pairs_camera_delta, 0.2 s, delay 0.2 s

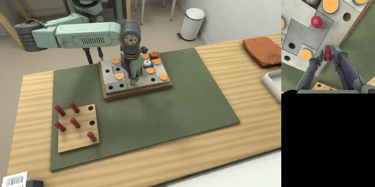R -39 -76 746, -3 53 85, 70 62 -36, 27. Base. Camera 701, 3 -53 -85

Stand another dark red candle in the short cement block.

position x=+0 y=+0 z=+0 grip=+1 | base forward=+0 left=+0 turn_left=+0.0
